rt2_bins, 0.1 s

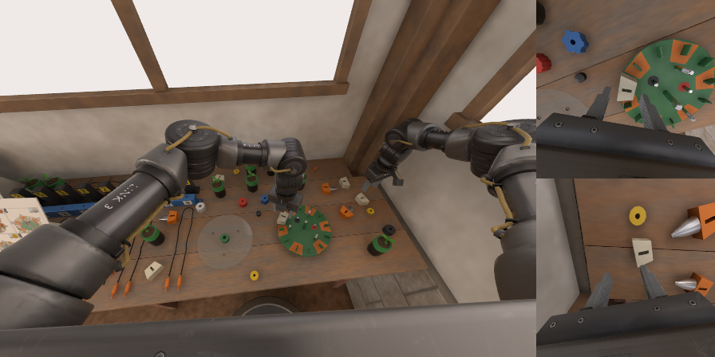R 585 -475 898, 0 -1 -100, -33 94 -1, 50. L 467 -78 917, 1 0 -100, -50 -87 0, 50. Base. Head -3 50. Camera 128 -4 1525, 64 -3 -77, -5 -100 0

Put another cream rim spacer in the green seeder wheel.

0 122 133 124 129 128 128 139 129 145 139 128 128 108 139 128 128 128 128 128
